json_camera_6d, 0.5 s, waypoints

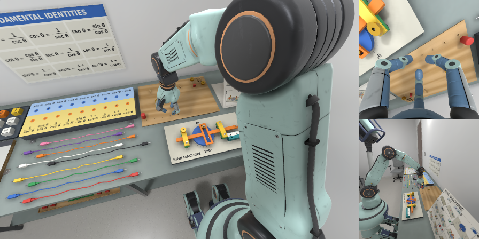R -45 -48 676, 0 55 84, -65 -63 41, 32, tips 0 -24 146, 20 12 146, -21 12 146. Base. Camera 635, 0 -55 -84
{"arm": {"position": [-0.045, -0.048, 0.676], "rotation": [-0.757, 0.547, -0.357, -0.653, -0.634, 0.414], "gripper": 0.032, "thumb": [0.000, -0.024, 0.146], "index": [0.020, 0.012, 0.146], "middle": [-0.021, 0.012, 0.146]}, "base": [0.000, 0.000, 0.000]}

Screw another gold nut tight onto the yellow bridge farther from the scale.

{"arm": {"position": [-0.111, -0.128, 0.733], "rotation": [-0.100, 0.838, -0.536, -0.995, -0.083, 0.054], "gripper": 0.035, "thumb": [0.000, -0.026, 0.146], "index": [0.021, 0.013, 0.147], "middle": [-0.022, 0.012, 0.146]}, "base": [0.000, 0.000, 0.000]}
